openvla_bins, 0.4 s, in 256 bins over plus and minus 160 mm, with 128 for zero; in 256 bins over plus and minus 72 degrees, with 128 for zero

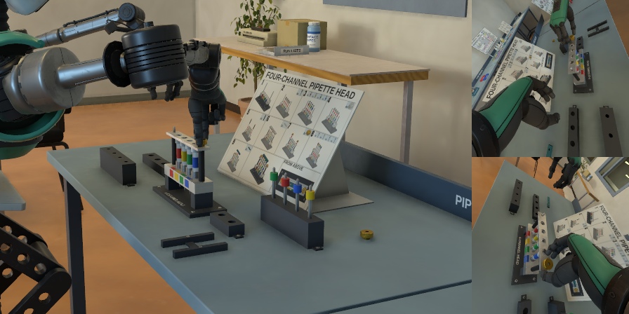R -78 -42 1721, 0 97 25, 3 -25 97, 34, tips 15 22 124, 24 71 126, 6 71 125, -10 40 66, -22 39 59. L -187 -158 1980, 0 97 24, -83 -13 55, 33, tips 15 -23 125, 23 -71 125, 6 -71 126, -10 -40 66, -21 -39 60. Base. Camera 548, 0 -97 -24

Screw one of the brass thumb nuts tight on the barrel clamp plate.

129 128 127 128 53 108 91 128 128 128 128 128 128 128 128 128 128 128 128 128 128 128 128 128 128 128 128 128 90 128 128 128 128 128 128 128 128 128 128 128 128 128 128 128 128 128 128
